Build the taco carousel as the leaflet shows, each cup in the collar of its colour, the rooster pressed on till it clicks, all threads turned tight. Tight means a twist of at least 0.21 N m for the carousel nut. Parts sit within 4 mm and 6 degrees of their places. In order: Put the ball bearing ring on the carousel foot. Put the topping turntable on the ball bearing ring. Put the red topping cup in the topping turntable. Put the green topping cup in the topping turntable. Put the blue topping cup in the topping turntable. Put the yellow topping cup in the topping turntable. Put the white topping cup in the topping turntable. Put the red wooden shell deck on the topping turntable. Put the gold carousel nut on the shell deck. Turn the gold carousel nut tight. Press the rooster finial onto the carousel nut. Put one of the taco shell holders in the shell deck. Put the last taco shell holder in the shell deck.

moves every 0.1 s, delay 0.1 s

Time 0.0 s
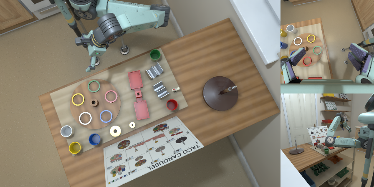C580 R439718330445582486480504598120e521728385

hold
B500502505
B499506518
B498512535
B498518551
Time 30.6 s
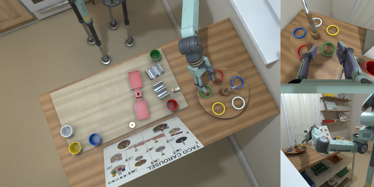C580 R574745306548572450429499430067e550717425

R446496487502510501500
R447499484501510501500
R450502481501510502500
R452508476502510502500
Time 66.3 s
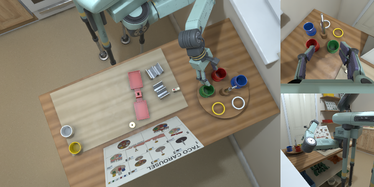C580 R576732313553575462442500419075e574717416

R443497483500507501500
R444499482500508501500
R444500482500508501500
R443501481500508501500e501477456
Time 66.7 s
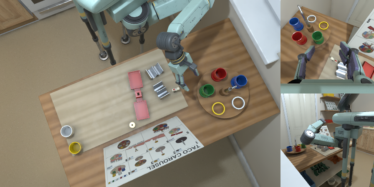C580 R550731305549576456433501426075e574703401

R444501480500508500500e500480448
R445502480500507500500e497478447
R444504480500507501500
R444504479500508501500e488480442
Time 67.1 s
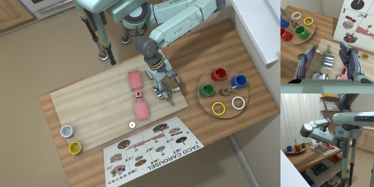C580 R529731298545576452426501432075e574696385

R446505479500508501500e486489438
R447506478499507501500e482493436
R446506478500507500500e478498432
R447506478500508500500e474501436
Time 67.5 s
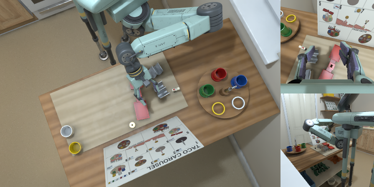C580 R507734289539576448420500440075e567689359

R447507477500508501500e471506438
R447508476499508501500e467508442
R448508476499507500500e464503451
R447509475500508500500e461500457
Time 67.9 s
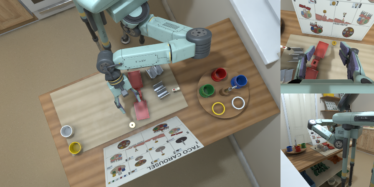C580 R482737278533576444413501450075e550690328

R448509475500508500500e462512456
R450510475499508501500e463516460
R450511473499507501500e462511467
R450510473499507501500
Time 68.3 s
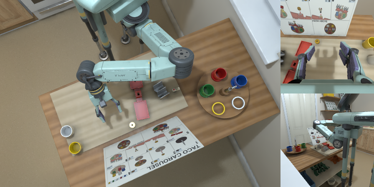C580 R462741268528576441409501458075e537693315

R451511473500508500500
R451512470500508500500
R453512469499508501500
R454513468499507501500
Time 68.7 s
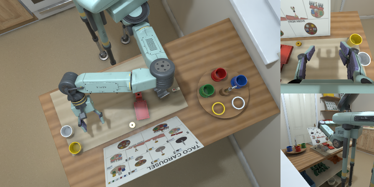C580 R442745257522576439406501467075e520695304

R457514466499506501500
R458514464499505501500
R465514463499504501500
R473513464499503501500
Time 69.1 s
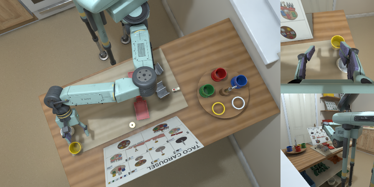C580 R423751243518576437403501474075e503701298

R485511471
R494507481
R500503490
R501500496500501500500
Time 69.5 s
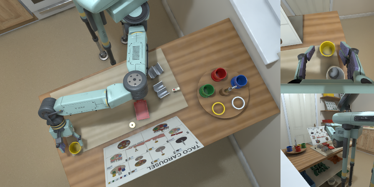C580 R417755233516575436403500476075e495706295

hold
hold
hold
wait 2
R501504499
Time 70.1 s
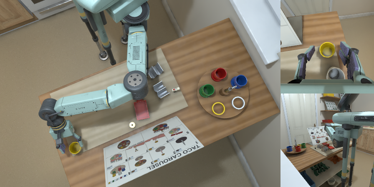C580 R417755232516576436403500476075e495706295

R501509498
R501516496
R501520495
R501522495
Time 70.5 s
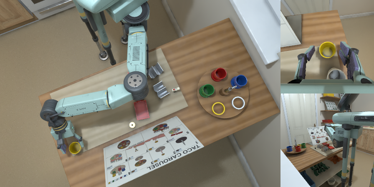C580 R418760231516575436403500476075e495709294

R501520496
R501513497499499501500
R500508498500499501472
R500505499500500500500
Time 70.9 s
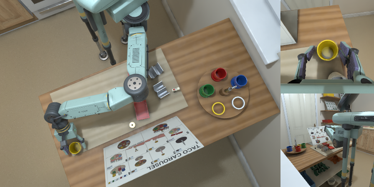C580 R418766230516575436403500476075e495712293

hold
R500501500
hold
hold
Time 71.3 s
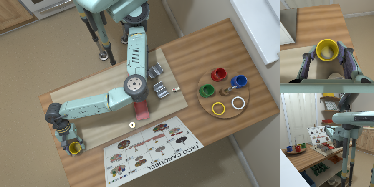C580 R418768229516575436403500476056e495712293

hold
hold
R500494500
R502488501
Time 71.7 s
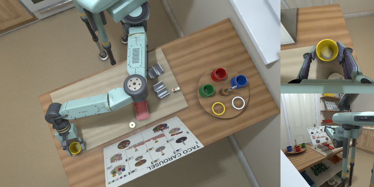C580 R418768229516575436403500476056e495712293

R509483505
R518482510
R531480515500498500500
R542479518500497500500
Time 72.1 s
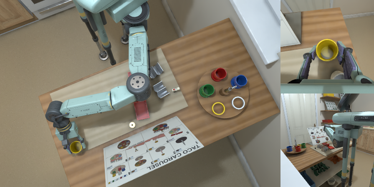C580 R423761232516575436403500476055e503707295

R549479519500496500500
R552481519501494500500e544496513
R552483518501493499500e543505512
R554484517501492499500e542502515
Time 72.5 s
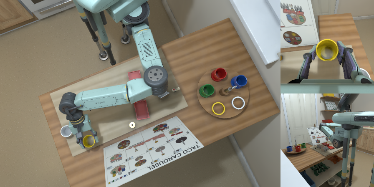C580 R444752240519575437405499470055e522704301

R554484517501492499500
R555484517501492500500
R554485517500492500500
R555486517500492499500
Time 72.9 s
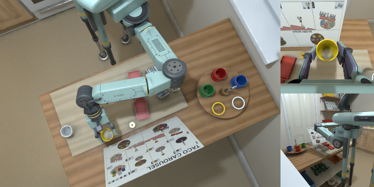C580 R463746246525575439408499461055e535703308

R555487517501492499500
R554487516501492500500
R554488516500493500500
R555489515500493500500
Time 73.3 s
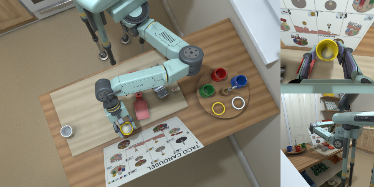C580 R486741253531575442413499452055e551700321

R556490515500492500500e531505537
R555490515501492499500e527499540
R555491515501492499500e524497543
R556491516500492499500
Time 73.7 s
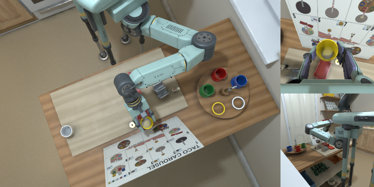C580 R509736260537575446418499443055e564701337

R555493515500493500500
R556494515500493500500
R556495514500493500500
R556496514500492499500
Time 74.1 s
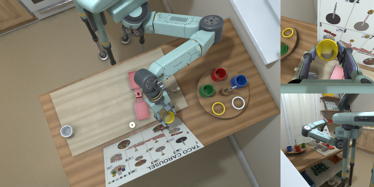C580 R535733267543575450425499434055e575704360

R555497514500492499500
R557499514500493500500
R556501513500493500500
R557504512500493500500
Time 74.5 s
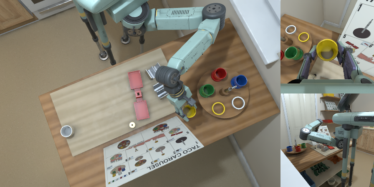C580 R559732273548576455432499426055e579709375

R555508511500493499500
R555513511500493499500e505517522
R553518509500493499500
R550525506500494500500
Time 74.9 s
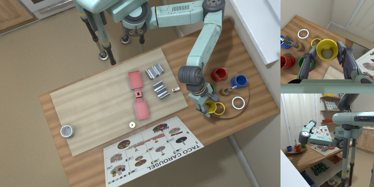C580 R582736278552575460440500420055e581715384

R540530502
R530533500500498499500
R517528498
R507518497
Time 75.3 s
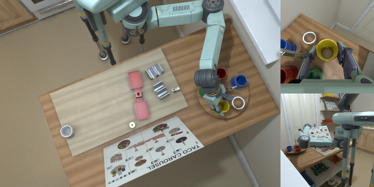C580 R597747279554576463444500417055e582721387

R502509498
hold
hold
hold
